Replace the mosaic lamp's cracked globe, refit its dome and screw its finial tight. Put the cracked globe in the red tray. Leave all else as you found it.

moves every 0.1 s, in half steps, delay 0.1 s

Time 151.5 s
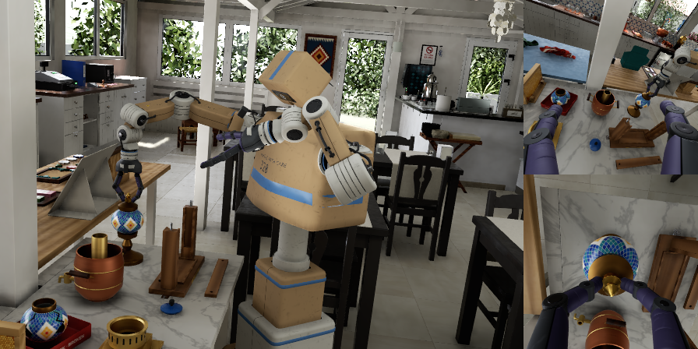C513 R390639711500600500599500487019t500483646i500518646e430554743 L474567594414540531517465592126t500575646i500426647e556565534

R504498502500610500500
R504496502500608500500e499498493
R504496502500610500500
R504498502500610500500e498502495
R504498502500610500500e499496493
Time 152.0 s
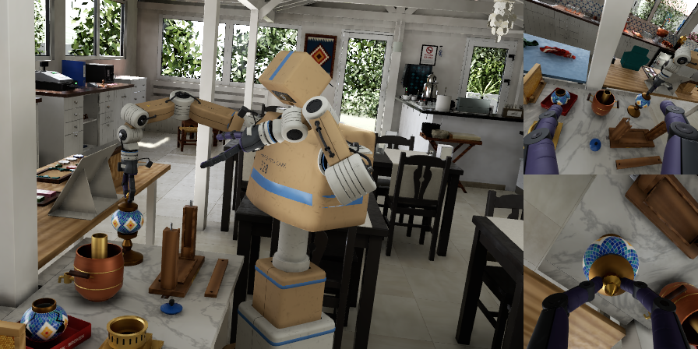C513 R390639711500600500542500409019t500483646i500518646e430555743 L474567594414540531517465592126t500575646i500426647e556565534

R504496502500610500500
R502496501500610500500e498504495
R502498501500612500500
R502496501500610500500e499498493
R502496501500610500500
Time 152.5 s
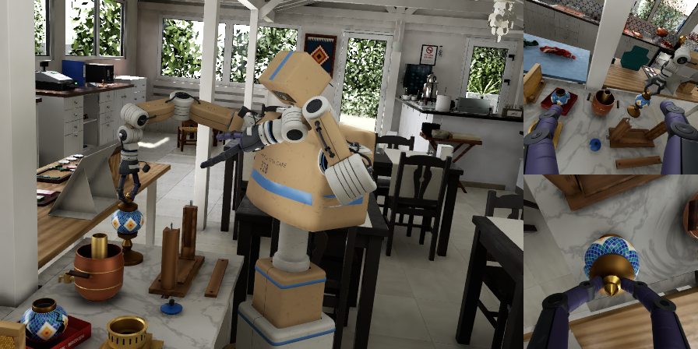C513 R390639711500600500445500416019t500483646i500518646e430555743 L474567594414540531517465592126t500575646i500426647e556565534

R502498501500608500500e500496496
R502498501499584502500
R502496501499542502500
hold
R502498501500502500500
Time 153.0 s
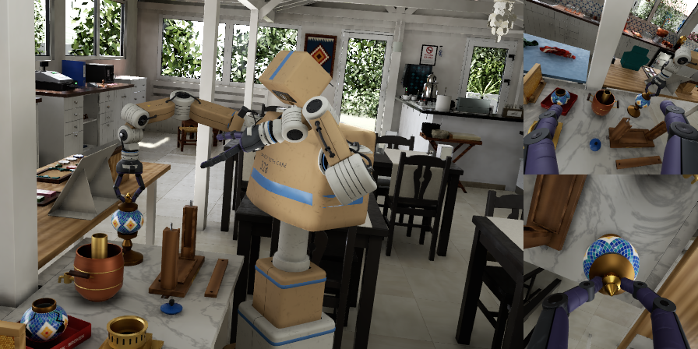C513 R390639711500600500405500470019t500483646i500518646e430555744 L474567594414540531517465592126t500575646i500426647e556565534

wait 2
Rt500511496i500484494
Rt500499500i500499500
Rt500498500i500502500
Rt500496500i500504500
Rt500494500i500506500
Rt500493500i500506500
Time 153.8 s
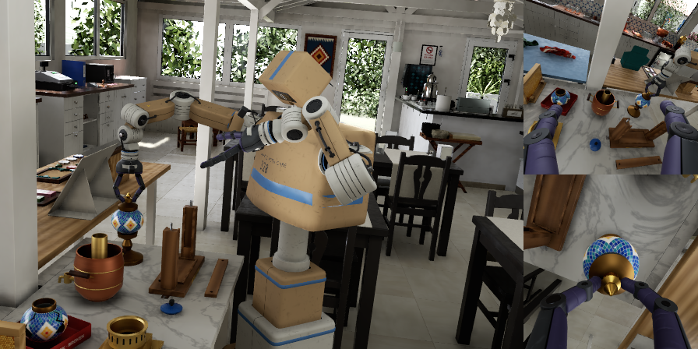C513 R390639711500600500405500470023t500480646i500520646e430555744 L474567594414540531517465592126t500575646i500426647e556565534

Rt500496500i500504500
Ri500501500
R502496501500476500500
R502496501500432500500e501486489
R504496500500402500500
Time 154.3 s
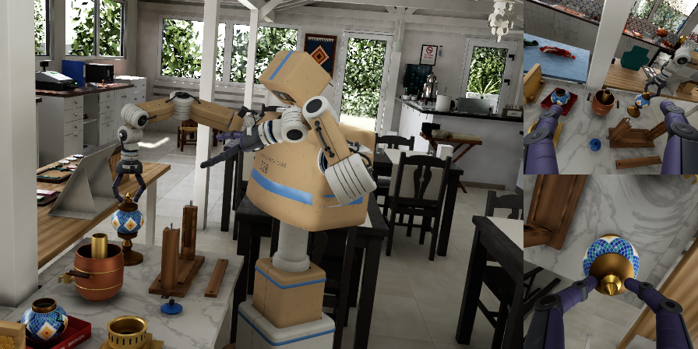C513 R390640711500600500407500464035t500474646i500525646e430555743 L474567594414540531517465592126t500575646i500426647e556565534

R504496500500390500500
R504496500500390500500
R502496501500388500500
R502498501500388500500
R502498501500390500500e500500496
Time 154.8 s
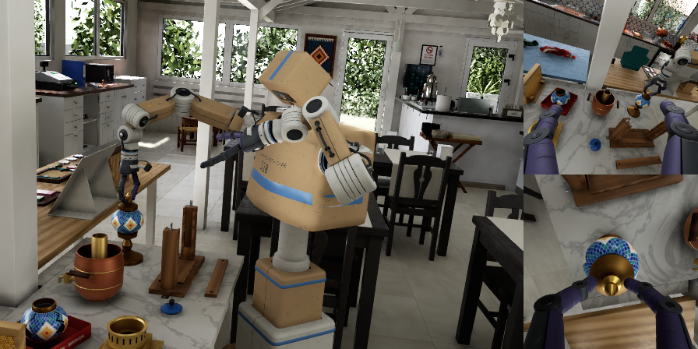C513 R390639711500600500476500403035t500474646i500525646e430551742 L474567594414540531517465592126t500575646i500426647e556565534

R503496499499392502500
R504496502499388502500e497504496
R504496500502388501500
R504498502502390501500e497504492
R503496499500390500500
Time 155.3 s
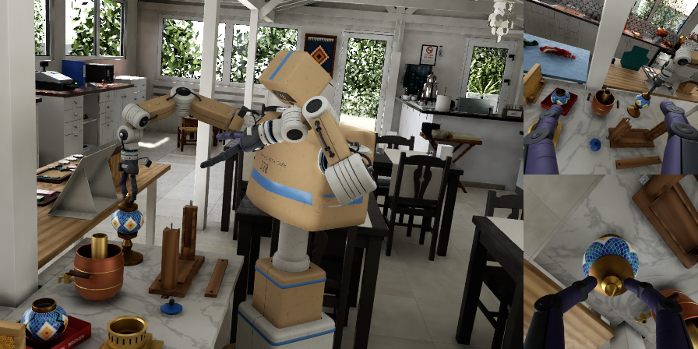C513 R390639711500600500570500428035t500474646i500525646e431550742 L474567595414540531517465592126t500575646i500426647e556565534

R502496501500388500500e498504495
R502496501500390500500
R504498502500390500500e498502495
R503496499500390500500
R504498502500390500500e497502492
